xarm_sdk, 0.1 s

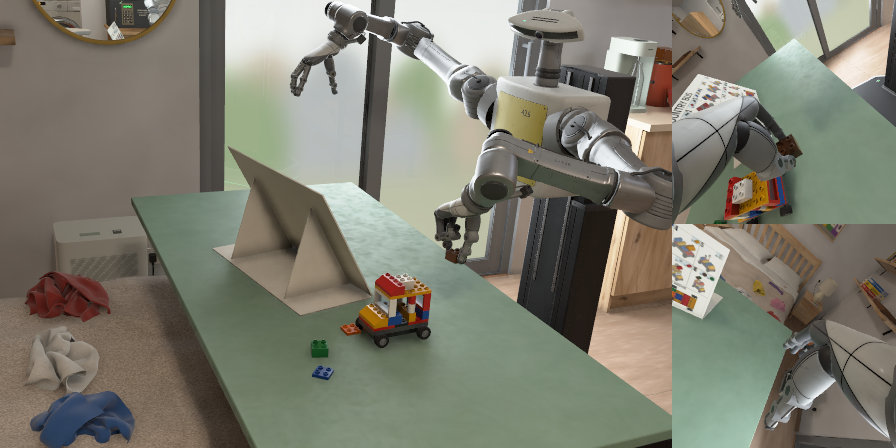R 511 -442 328, 0 0 -100, 100 0 0, 104, tips 9 -10 133, 25 112 135, 6 113 135, -11 113 131. L 522 416 154, -3 -2 -100, -13 99 -2, 12, tips 16 -32 133, 16 -73 135, 7 -48 67, -11 -46 60. Base. Camera 1351 1677 749, -38 -86 -34, -92 38 6
right.set_servo_cartesian([510.6, -441.6, 328.4, 179.9, -0.1, 89.9])
right.set_gripper_position(850)
right.move_thumb(8.8, -10.0, 133.1)
right.move_index(24.9, 112.3, 134.9)
right.move_middle(6.5, 112.7, 135.3)
right.move_ring(-11.4, 113.1, 131.3)
left.set_servo_cartesian([522.2, 416.3, 153.9, -178.9, -1.8, -172.7])
left.set_gripper_position(101)
left.move_thumb(15.6, -32.0, 133.4)
left.move_index(15.9, -73.0, 135.1)
left.move_middle(7.4, -48.2, 67.4)
left.move_ring(-10.7, -46.2, 60.3)
base.move(0.0, 0.0, 0.0)

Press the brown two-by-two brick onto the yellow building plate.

right.set_servo_cartesian([510.4, -441.7, 328.9, 179.9, -0.1, 89.9])
right.move_thumb(8.8, -9.9, 133.1)
right.move_index(24.9, 112.2, 134.9)
right.move_middle(6.5, 112.7, 135.4)
right.move_ring(-11.4, 113.0, 131.4)
left.set_servo_cartesian([572.1, 420.1, 158.4, -178.7, -2.4, -167.7])
left.set_gripper_position(3)
left.move_thumb(28.3, -63.0, 120.7)
left.move_index(20.7, -43.0, 124.1)
left.move_middle(7.4, -48.1, 67.8)
left.move_ring(-10.6, -45.4, 60.9)
base.move(0.0, -0.1, 0.0)
